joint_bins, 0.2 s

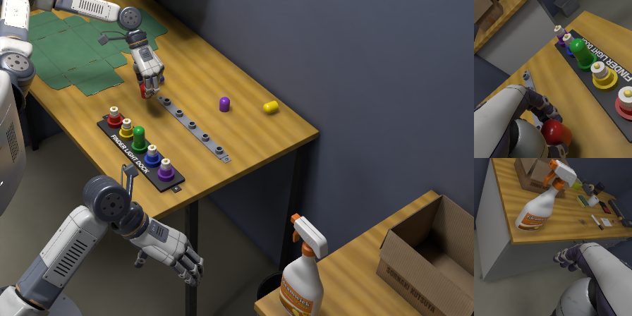R joints 81 52 -49 107 -115 99 -137, 565 -268 306, 0 0 -100, 100 0 0, 96, tips 15 -12 123, 21 106 124, 4 106 125, -13 107 122, -28 104 102. L joints 64 111 -83 100 133 -56 -75, 331 546 94, 0 2 -100, -69 72 1, 25, tips 15 -25 124, 24 -65 126, 6 -65 125, -10 -43 56, -22 -42 51. Torso joints 643. Base. Camera 747 -1085 1393, -5 73 -69, 99 12 5

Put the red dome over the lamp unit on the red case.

128 128 128 128 128 128 128 255 128 128 128 128 128 128 128 128 128 128 128 128 128 128 128 130 146 127 154 129 120 116 28 128 128 128 128 128 128 128 128 128 128 128 128 128 128 128 128 128 128 128
